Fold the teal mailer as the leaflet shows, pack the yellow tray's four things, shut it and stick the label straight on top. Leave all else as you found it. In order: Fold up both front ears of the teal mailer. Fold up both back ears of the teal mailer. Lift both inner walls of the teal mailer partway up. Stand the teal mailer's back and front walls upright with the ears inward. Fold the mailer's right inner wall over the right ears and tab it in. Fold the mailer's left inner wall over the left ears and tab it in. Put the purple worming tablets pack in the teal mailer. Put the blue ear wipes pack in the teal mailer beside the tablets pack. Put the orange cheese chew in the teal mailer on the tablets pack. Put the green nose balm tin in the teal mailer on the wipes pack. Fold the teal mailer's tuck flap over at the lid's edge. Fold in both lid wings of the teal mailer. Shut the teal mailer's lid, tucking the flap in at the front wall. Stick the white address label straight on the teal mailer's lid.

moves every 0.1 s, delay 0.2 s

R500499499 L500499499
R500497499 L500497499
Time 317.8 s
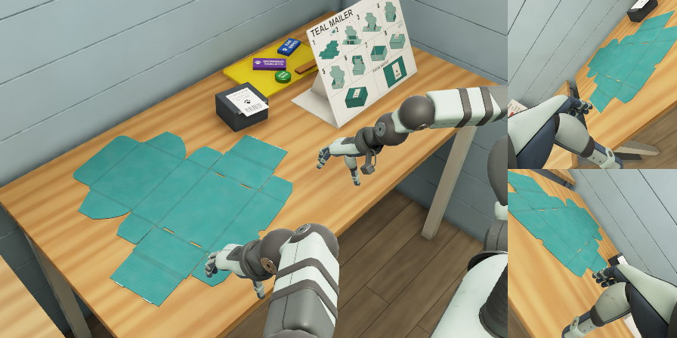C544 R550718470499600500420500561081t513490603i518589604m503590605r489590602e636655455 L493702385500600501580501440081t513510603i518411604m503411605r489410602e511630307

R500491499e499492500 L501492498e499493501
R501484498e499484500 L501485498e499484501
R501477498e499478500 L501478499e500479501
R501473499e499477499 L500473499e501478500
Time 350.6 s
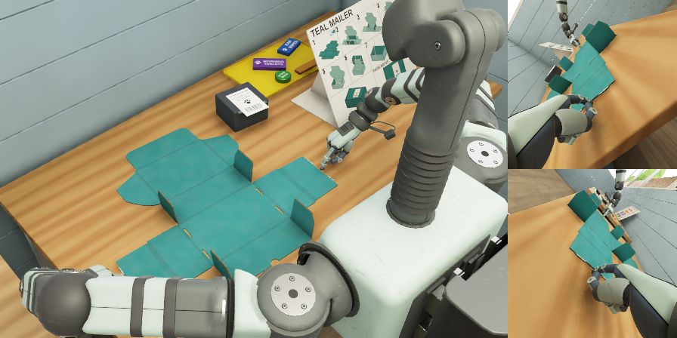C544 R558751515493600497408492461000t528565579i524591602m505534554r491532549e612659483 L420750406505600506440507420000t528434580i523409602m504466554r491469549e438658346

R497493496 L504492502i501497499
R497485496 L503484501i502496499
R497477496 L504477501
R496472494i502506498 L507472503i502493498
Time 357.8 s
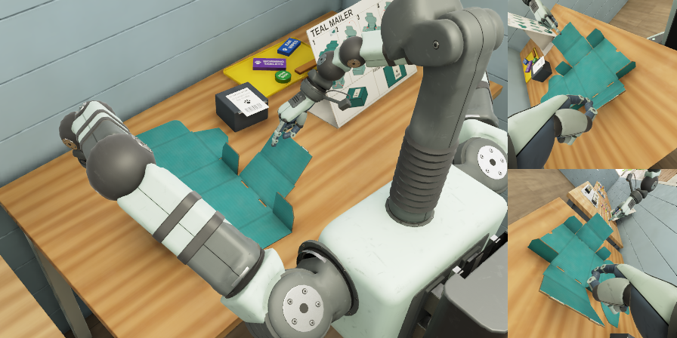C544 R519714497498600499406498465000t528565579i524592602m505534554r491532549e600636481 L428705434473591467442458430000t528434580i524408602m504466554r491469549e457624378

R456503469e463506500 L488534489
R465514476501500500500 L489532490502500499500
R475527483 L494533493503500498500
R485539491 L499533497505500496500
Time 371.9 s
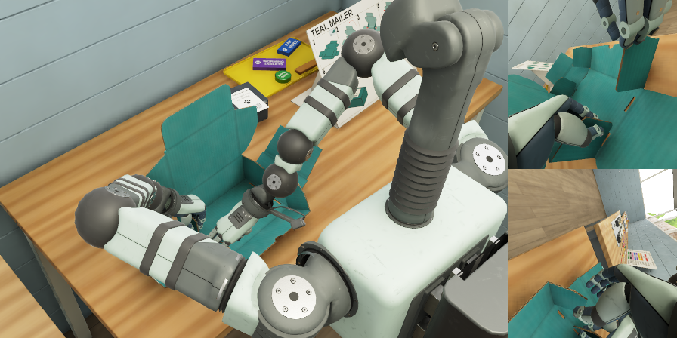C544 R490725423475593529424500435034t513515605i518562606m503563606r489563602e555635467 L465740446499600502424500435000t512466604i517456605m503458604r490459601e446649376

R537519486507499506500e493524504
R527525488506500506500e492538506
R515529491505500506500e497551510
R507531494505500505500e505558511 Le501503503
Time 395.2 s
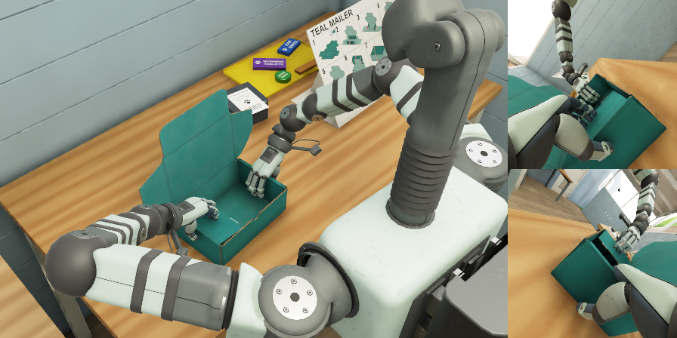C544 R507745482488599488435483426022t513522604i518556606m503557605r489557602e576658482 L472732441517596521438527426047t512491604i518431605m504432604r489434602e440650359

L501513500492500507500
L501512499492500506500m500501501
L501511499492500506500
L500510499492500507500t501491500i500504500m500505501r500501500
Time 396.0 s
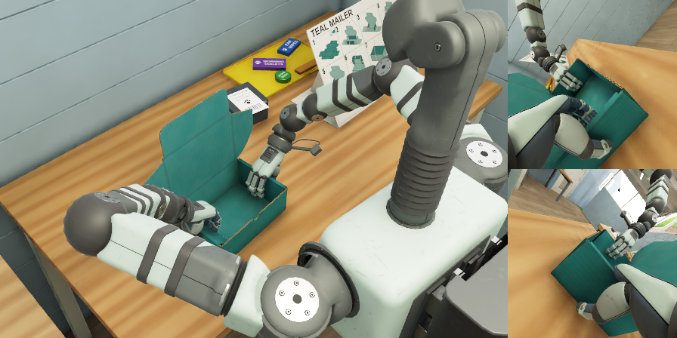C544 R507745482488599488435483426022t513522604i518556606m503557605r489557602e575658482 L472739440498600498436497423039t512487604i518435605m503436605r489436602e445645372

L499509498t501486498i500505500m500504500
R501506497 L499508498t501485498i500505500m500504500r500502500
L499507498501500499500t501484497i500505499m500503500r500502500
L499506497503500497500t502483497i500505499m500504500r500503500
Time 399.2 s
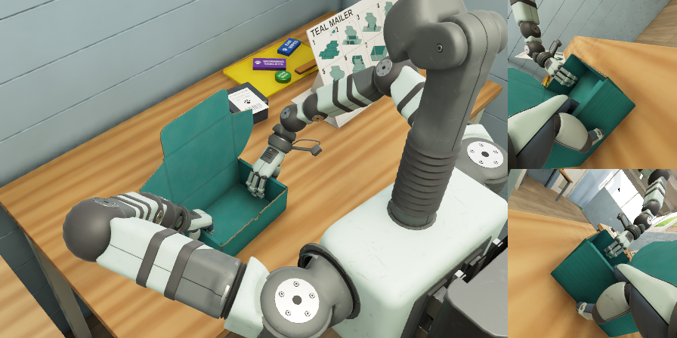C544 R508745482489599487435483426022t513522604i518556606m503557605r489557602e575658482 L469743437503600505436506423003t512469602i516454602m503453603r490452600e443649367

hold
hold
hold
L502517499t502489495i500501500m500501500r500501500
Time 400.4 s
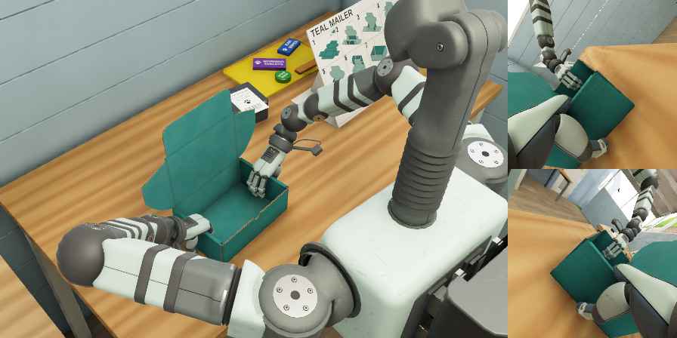C544 R508745482488598487435483426022t513522604i518556606m503557605r489557602e576658482 L470745438510599514437517424018t510483603i516453603m503452604r490450601e441655363

hold
hold
Rt500497500i500503500m500503500r500504500 L499510498498501500500t502500501i502488503m500488502r499490501
Rt500493500i500507500m500507500r500507500 L499510499498502500500t502503500i502485502m500485501r500489501
Rt500490500i500510500m500510500r500510500 L499512499t502507500i502483501m500484501r500489501
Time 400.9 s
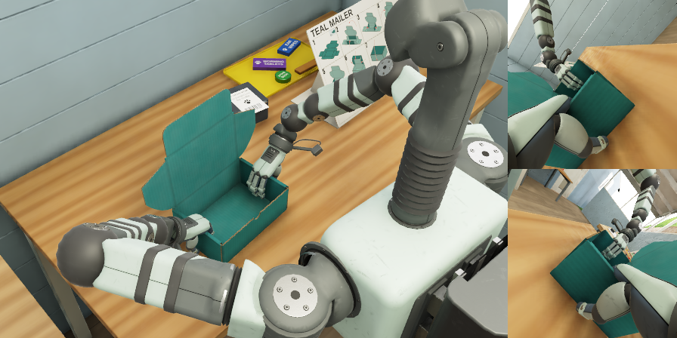C544 R508745482488598487435483426023t513522604i518557606m503557605r489557602e576658482 L470745438510599514437517425018t511481604i516451604m503450604r490448601e441655364

Rt500488500i500511500m500511500r500511500 L498513499t501510500i501486500m500487500r500488500
Rt500488500i500511500m500511500r500511500 L499512499t500511500i500488500m500488500r500487500
Rt500488500i499512500m500511500r500512500 L498512498t500508500
Rt500488500i499512500m500511500r500512500 L499513498i500496500r500494500
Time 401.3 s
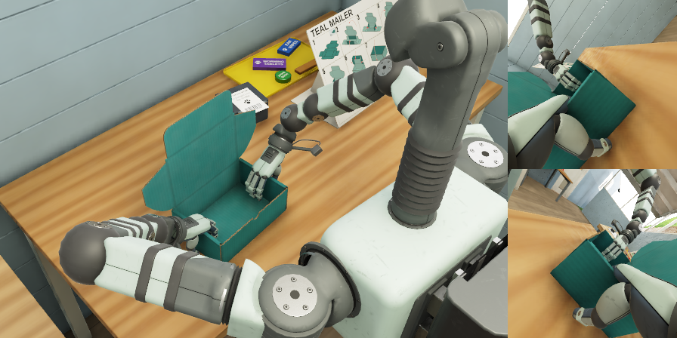C544 R508745482488599487435483426047t512509604i518569606m503570605r489570602e575658482 L470746439510599514436517425046t512490604i518431605m503431605r490432602e441655365

R500505498t500488500i500511500m500512500r500511500 L499512498
R501502499501499498500t500489499i500508499m500512500r500511500 L498504497497500501500
R503494501503499497500t500489498i500510497m500512499r500509499 L498492497495500502500
R502474501506499494500t500490496i500511496m500511497r500511497 L499473498493500504500
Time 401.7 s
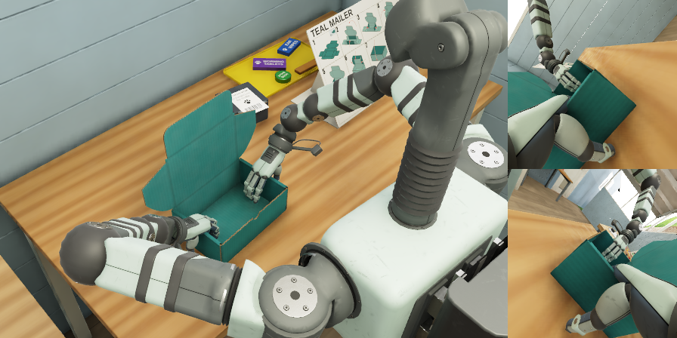C544 R508745482489599488436483425076t512495604i518583606m503584605r489584602e575658482 L470746439510599513435516425055t512494604i518427605m503427605r490427602e441655365

R503453500508500493500e503454495 L500455498493500506500e505464496
R510447501508505493500e513453494 L502448494493500506500e507460493
R519453505506511494500 L502450489494500505500e508463490
R529466511504519496500 L500460480497499503500
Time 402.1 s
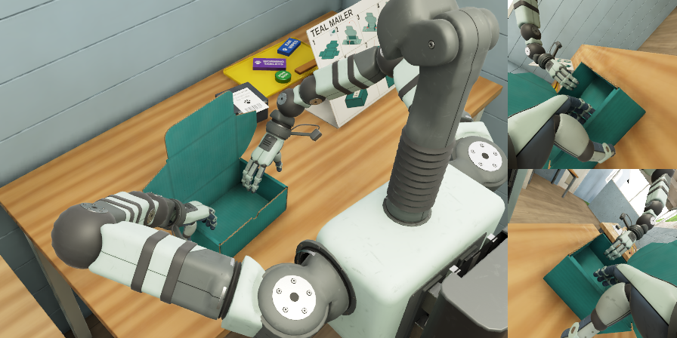C544 R510730483497600497433496426081t512486601i518594602m503594603r489595600e579641480 L470731437503600503435505424055t512494604i518427605m503427605r490427602e443641363

R537479513501527499500 L496473470499497501500
R542490509500534500500 L491486459501494499500
R542495503501538499500 L489493455503493497500
R541498500501539499500 L493498469
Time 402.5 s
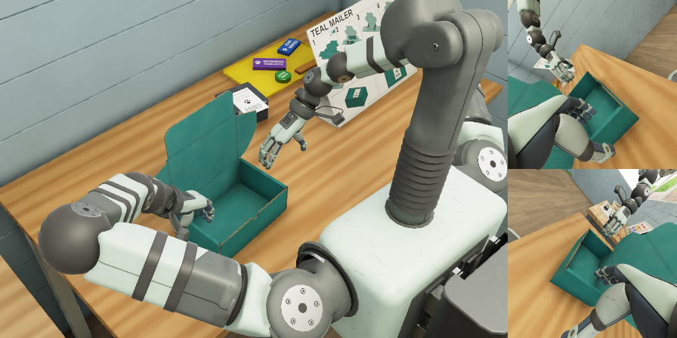C544 R524719488500600500410500457081t512485600i518594602m503595603r489595599e600631479 L468718426500600502438501421055t512494604i518427605m503427605r490427602e444633347

R540499499501539500500 L497500489501499499500
R540500502500539500500 L500501500
R538501502500535500500e542513486
R524500500501522499500e525511492
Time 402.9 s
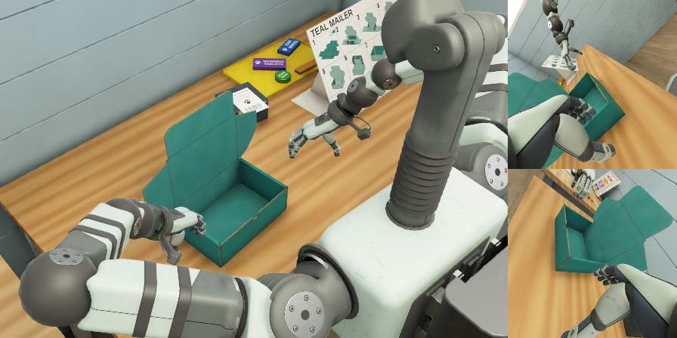C544 R542719488500600500401500514081t512485600i518594602m503595603r489595599e624633473 L466718418503600504442505419055t512494604i518427605m503427605r490427602e443635337

Re506503498
hold
R499500500500500500500
hold
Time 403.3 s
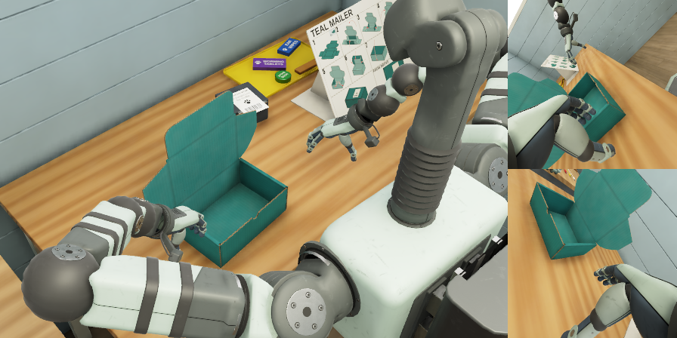C544 R548719488500600500406500533081t512485600i518594602m503595603r489595599e631635471 L466718418503600504442505419055t512494604i518427605m503427605r490427602e443635338

hold
hold
hold
hold
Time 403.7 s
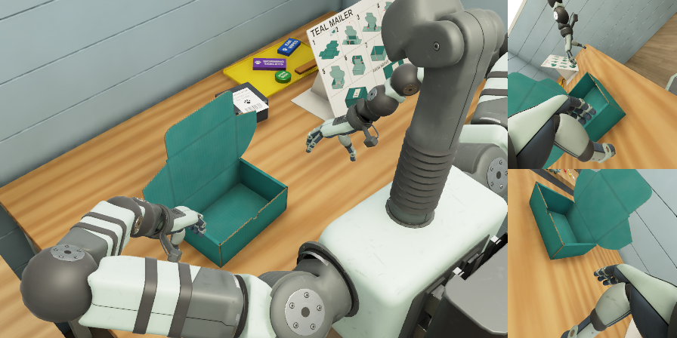C544 R548719488500600500406500534081t512485600i518594602m503595603r489595599e631636471 L466718418503600504441505419055t512494604i518427605m503427605r490427602e443634338

L499501499
hold
hold
L501499499
hold
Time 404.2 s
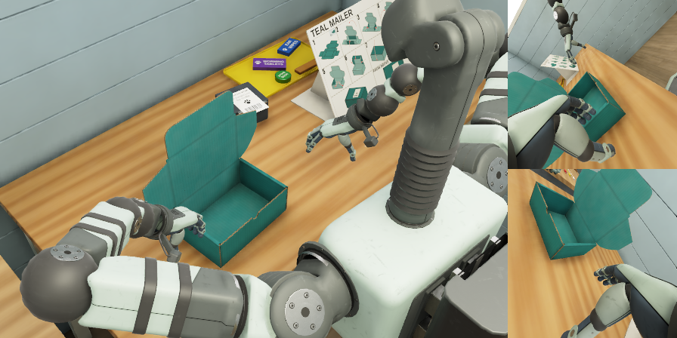C544 R548719488500600500406500534081t512485600i518594602m503595603r489595599e631636471 L466718418503600504441505419055t512494604i518427605m503427605r490427602e443635338

R501497499 L501497499
R501491499e498490501 L500491499e499494500
R500482499e497480501 L500483499e499485500
R500476499e498476500 L501477499e500479500
R501475499e500478499 L501475498e501478499
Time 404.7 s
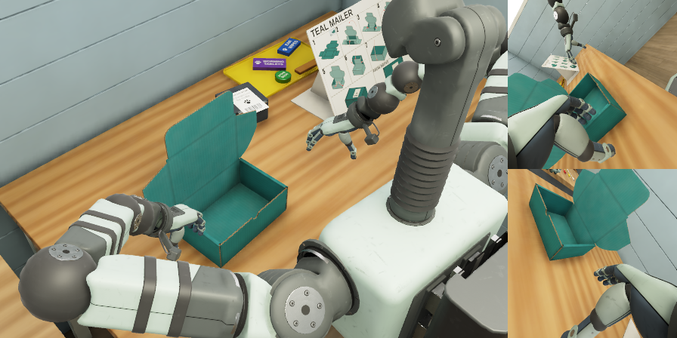C544 R548713488500600500406500534081t512485600i518594602m503595603r489595599e631631470 L466713418503600504442505419055t512494604i518427605m503427605r490427602e443631337

R501477499e500479500 L501476499e500479500
R501479499e498479501 L500479499e500479501
R501483499e497481502 L500483499e499481503
R500490499e497486503 L500491499e498487504
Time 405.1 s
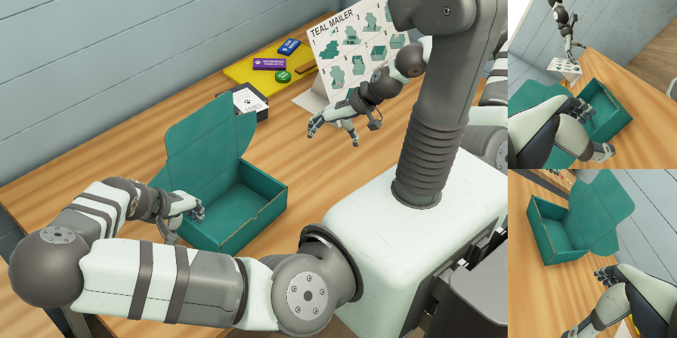C544 R548705488500600500406500534081t512485600i518594602m503595603r489595599e632622470 L466704418503600504442505419055t512494604i518427605m503427605r490427602e443622337

hold
hold
hold
L501498499
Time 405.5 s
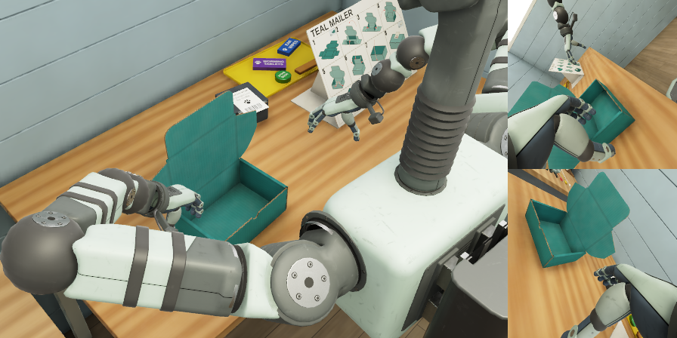C544 R548703488500600500406500534081t512485600i518594602m503595603r489595599e631619471 L466702418503600504441505419055t512494604i518427605m503427605r490427602e443619337

hold
R501499499 B500498502
B499493507
B498486514
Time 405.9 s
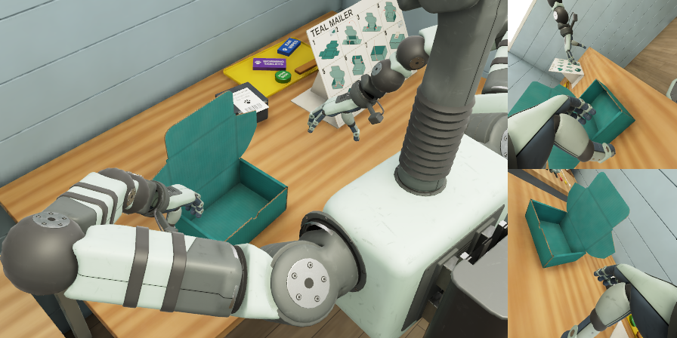C544 R547702488500600500406500533081t512485600i518594602m503595603r489595599e631619471 L466702418503600504442505419055t512494604i518427605m503427605r490427602e443619337

B498479521
B497473528
B497467534
B497461540
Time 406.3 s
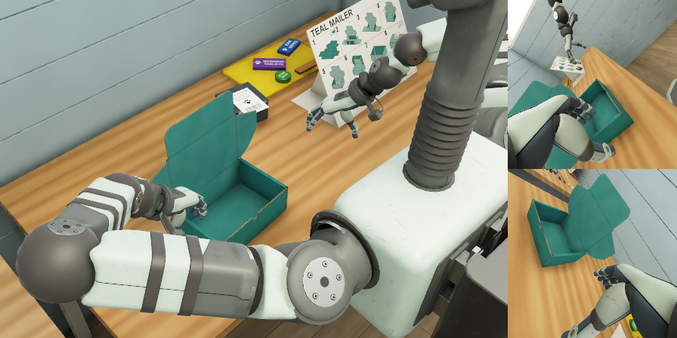C544 R547702491500600500404500528081t512485600i518594602m503595603r489595599e632619479 L470702416503600504447505416055t512494604i518427605m503427605r490427602e452619335

B497456546
B496451551
B496447555
B496443560
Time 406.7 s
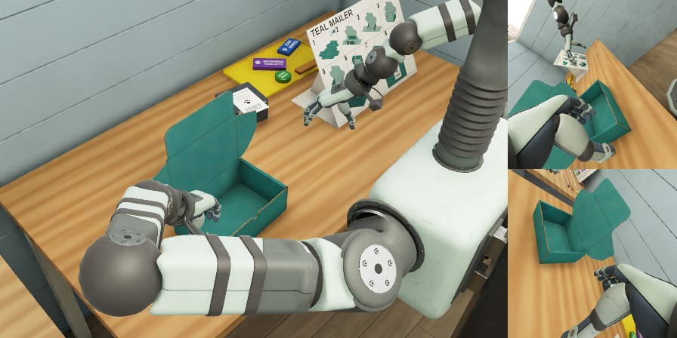C544 R545702499500600500401500515081t512485600i518594602m503595603r489595599e631619498 L479702414502600505458505409055t512494604i518427605m503427605r490427602e472619331

B496440563
B496437566
B496435568
B496433570
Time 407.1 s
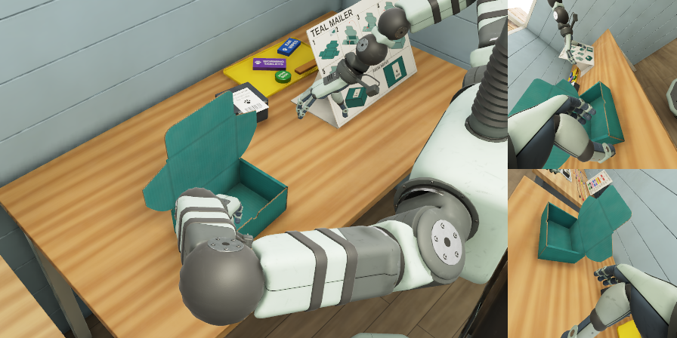C544 R541702508500600500400500496081t512485600i518594602m503595603r489595599e625619523 L492702412501600505476505403055t512494604i518427605m503427605r490427602e500619329

B496432571
B496432571
B496431571
B496433569
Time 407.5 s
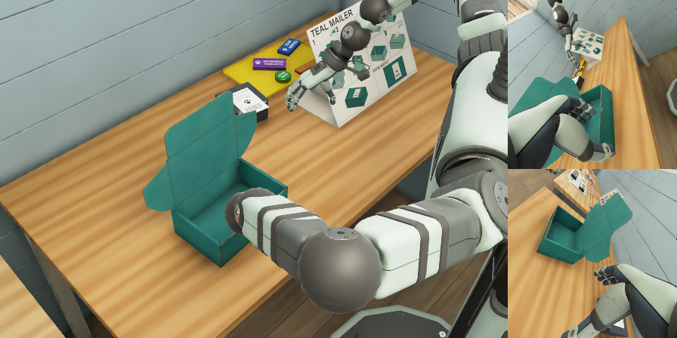C544 R534702518500600500403500475081t512485600i518594602m503595603r489595599e613619550 L506701414500600505497505400055t512494604i518427605m503427605r490427602e532619334

B496434569
B496436567
B496439563
B496443559
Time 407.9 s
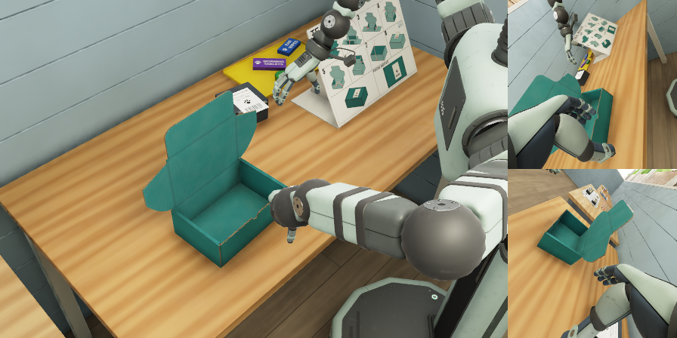C544 R525703527500600500412500453081t512485600i518594602m503595603r489595599e596619573 L521701419499600505520505402055t512494604i518427605m503427605r490427602e562619346

B496447556
B496451551
B497456545
B497462540
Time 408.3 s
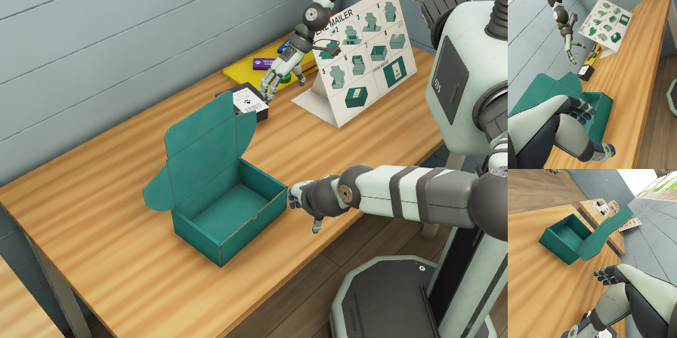C544 R518703531500600500419500441081t512485600i518594602m503595603r489595599e579619590 L530701424498600504534505406055t512494604i518427605m503427605r490427602e584619359

B497468535
B497474528
B498479521
B498486514
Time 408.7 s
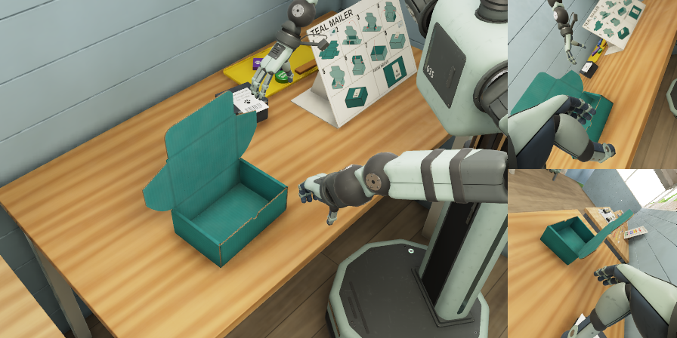C544 R512703533500600500427500432081t512485600i518594602m503595603r489595599e567619598 L536701428498600504545505411055t512494604i518427605m503427605r490427602e596619369

B499493508
hold
hold
hold
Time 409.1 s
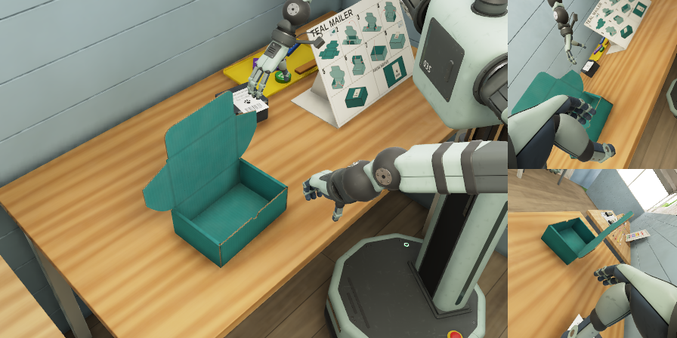C544 R511703534500600500428500431081t512485600i518594602m503595603r489595599e564619600 L538701429498600504546505412055t512494604i518427605m503427605r490427602e599619372

hold
hold
R499500515500519500500
R497500528500539499500
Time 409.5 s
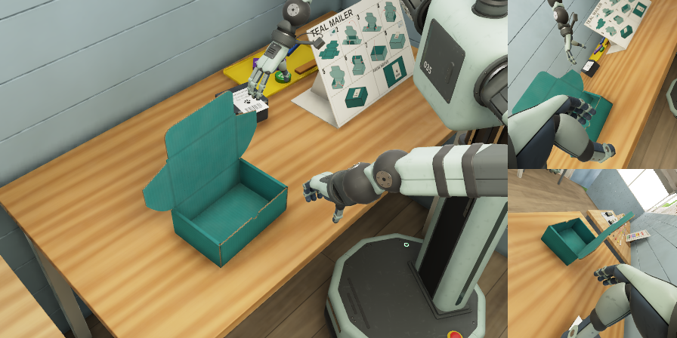C544 R511703533500600500428500431081t512485600i518594602m503595603r489595599e564619600 L537702429498600504546505412055t512494604i518427605m503427605r490427602e599619372

R497500533500547499500
R496500534501547500500
R495500533501547500500e481477475
R496501533500547499500
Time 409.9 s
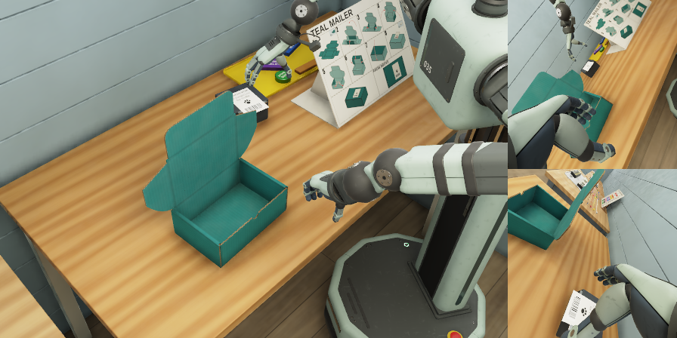C544 R509703547502600499401501486081t512485600i518594602m503595603r489595599e564614598 L538701429498600504546505412055t512494604i518427605m503427605r490427602e599619372

R495501535500549499500
R496502538500551499500
R497503541501550500500
R498506543501546500500e482505482
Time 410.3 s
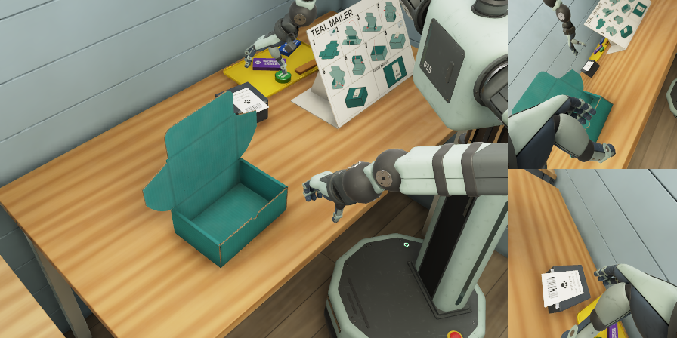C544 R507704562502600497417503555081t512485600i518594602m503595603r489595599e554606584 L537702429498600504546505412055t512494604i518427605m503427605r490427602e599619372

R500509543501538500500
R502512544500531500500
R504515546500522500500
R506519549501516500500
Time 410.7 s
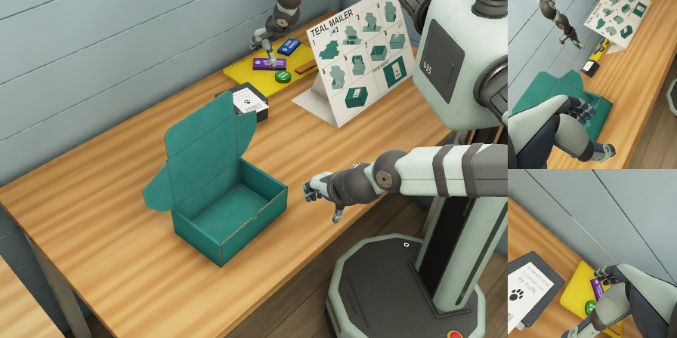C544 R507708583501600497465503594081t512485600i518594602m503595603r489595599e549609581 L537702429498600504546505412055t512494604i518427605m503427605r490427602e599619372

R507523554501513500500
R508525559501513500500
R507526561501513500500
R507526560501513500500e504528517
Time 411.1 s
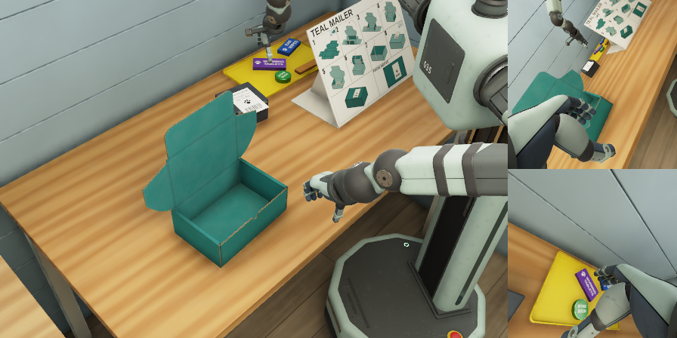C544 R509717604501600498482502598081t512485600i518594602m503595603r489595599e552617589 L538701429498600504546505412055t512494604i518427605m503427605r490427602e599619372

R508526560501513501500e502529514
R508525556501512501500e498527507
R506519536501507501500e495519501
R503511511e495512499
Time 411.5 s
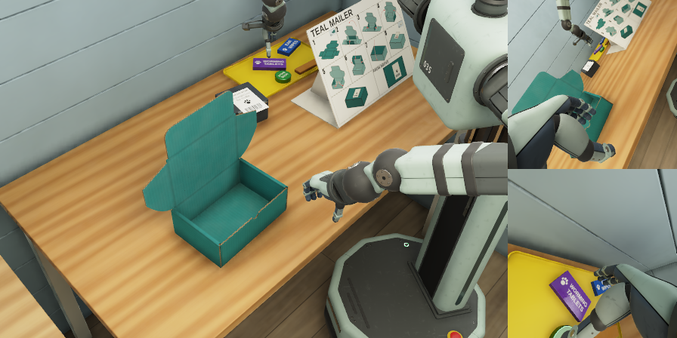C544 R512730632500600499502501600081t512485600i518594602m503595603r489595599e553629595 L537702429498600504546505412055t512494604i518427605m503427605r490427602e599619372

R501504499501501500500e495506497
hold
hold
hold
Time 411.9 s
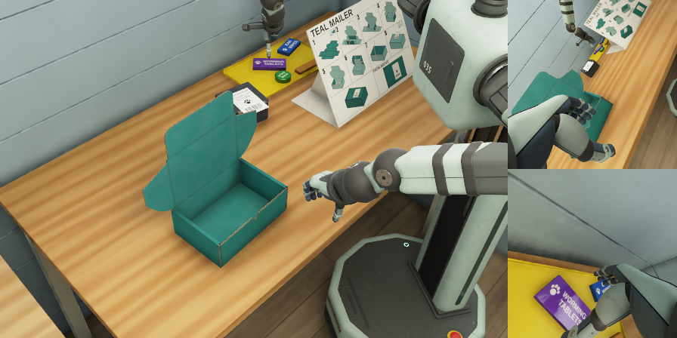C544 R512732633500600500504500600081t512485600i518594602m503595603r489595599e552632595 L537701429498600504546505412055t512494604i518427605m503427605r490427602e599619372

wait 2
R501498499
hold
R501498499
hold
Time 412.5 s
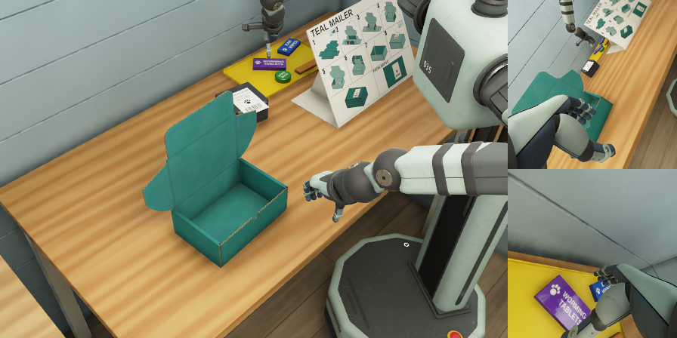C544 R512732633500600500503500600081t512485600i518594602m503595603r489595599e552632595 L537701429498600504546505412055t512494604i518427605m503427605r490427602e599619372

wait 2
R501509498t500502502i500494503m500496502r500497502
R500520498t500506503i500491503m500493502r500493503
R500525498t500509504i500488503m500490502r500490502
R499524498500500501500t500511502i500489501m500489501r500489501
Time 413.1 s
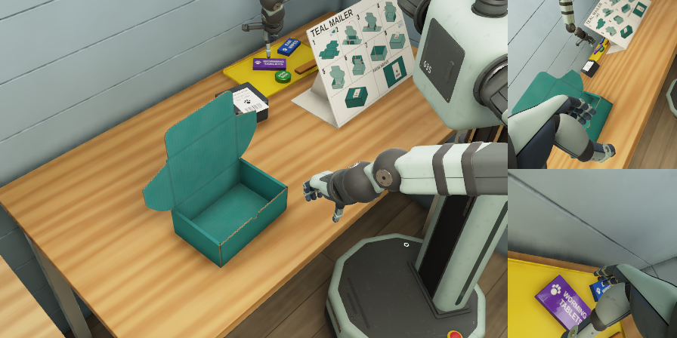C544 R512736632500600500503500600081t512486602i518590604m503592604r489592601e550635594 L538701429498600504546505412055t512494604i518427605m503427605r490427602e599619372

R500521498t500510502i500492501m500490501r500489500
R501516499t500507500i500492500m500490500r500489500
R502509500t500507500i500491500m500490500r500489500
R502503499t500508500i500489500m500489500r500489500
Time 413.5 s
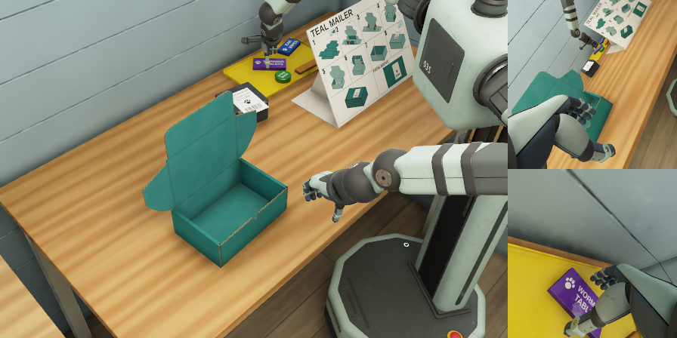C544 R511745632500600500503500600067t512498605i518577606m503579605r489578602e546642591 L537702429498600504546505412055t512494604i518427605m503427605r490427602e599619372

R501500499t500510500i500495500m500495500r500495500
Rt500510500i500495500m500495500r500495500
Rt500502500i500499500m501500500r501500500
Rt500505500i500496500m500498500r500499500
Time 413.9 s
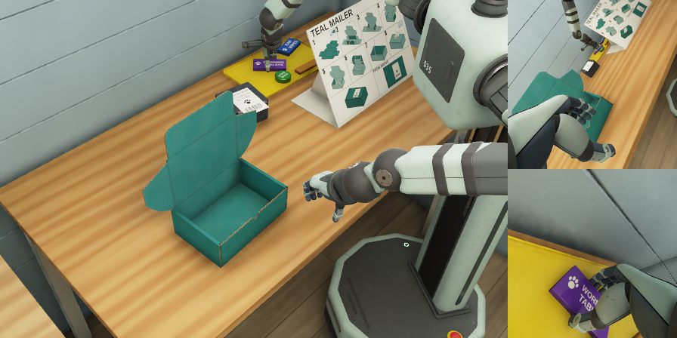C544 R511746632500600500503500600053t512505605i518570605m503570605r489570602e546642591 L537701429498600504546505412055t512494604i518427605m503427605r490427602e599619372

R501496500t500510500i500493500m500497500r500498500
R501479499t500511500r500498500
R500461495500499500500t500513499i500492499m500496499
R499457480500496500500
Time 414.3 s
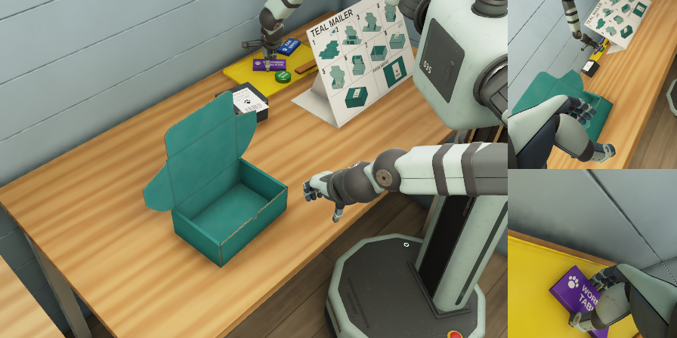C544 R511743632500600500503500600052t513505605i518569606m503570605r489570602e547640592 L537702429498600504546505412055t512494604i518427605m503427605r490427602e599619372

R499462465499492500500r500498500
R497468452499489500500t500512500
R496473444499488499500
R496476440498488499500e494481486
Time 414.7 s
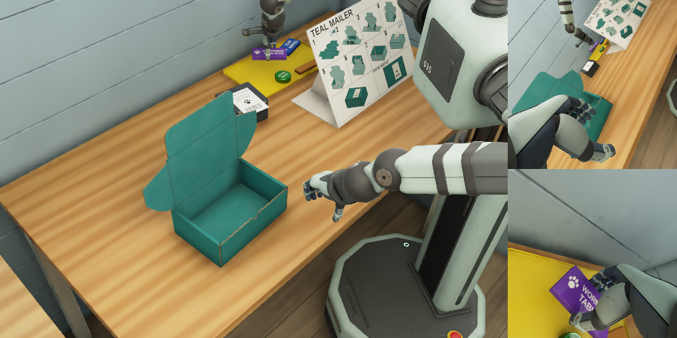C544 R510727618499600498493502600051t513505604i518568605m503569605r489569602e551626593 L538701429498600504546505412055t512494604i518427605m503427605r490427602e599619372

R497477440498488500500
R499480439498487500500
R502484439498485500500
R506490438499484500500
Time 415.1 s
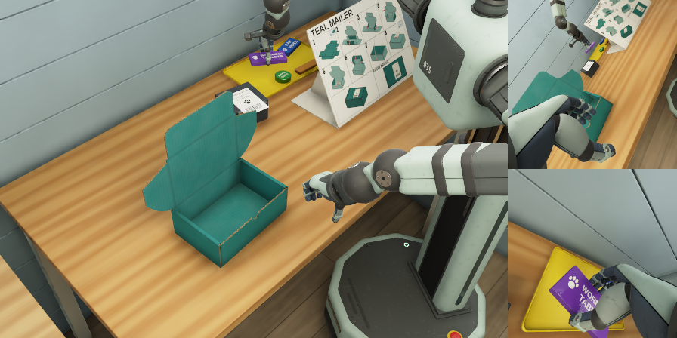C544 R509719595500600496477504597051t513505605i518568605m503569605r489569602e549617586 L537702429498600504546505412055t512494604i518427605m503427605r490427602e599619372

R509495438500484500500
R512499438500484499500e480496462
R512499437499483499500
R512499437499483500500
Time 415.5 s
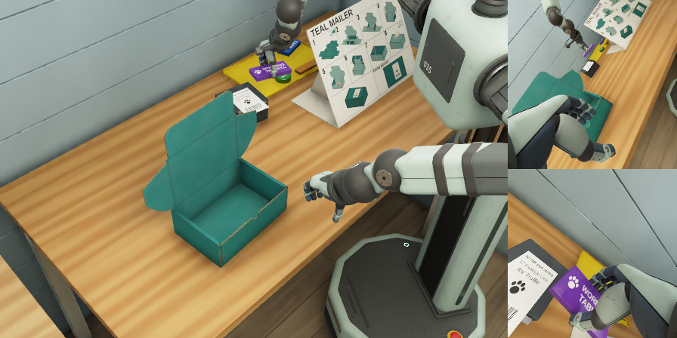C544 R512715565502600496453504588051t513505605i518568605m503569605r489569602e541612571 L537702429498600504546505412055t512494604i518427605m503427605r490427602e599619372

R512499437500482500500
R512500437500480500500
R512501437500479501500e493503449
R512503437500476501500e496506452
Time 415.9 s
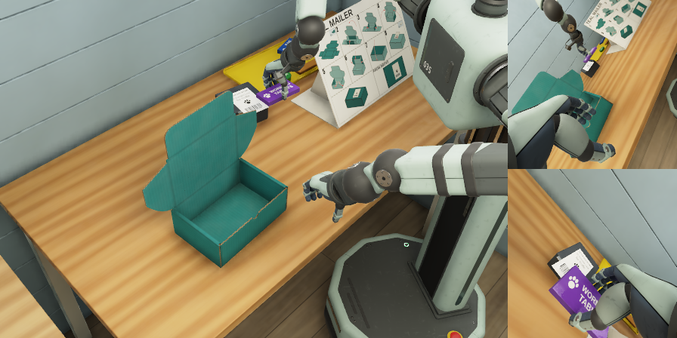C544 R516715541503600497433504574051t513505605i518568605m503569605r489569602e536611549 L537702429498600504546505412055t512494604i518427605m503427605r490427602e599619372

R511504437500473501500
R511504438500473501500
R510504439500473501500
R501503441500472501500
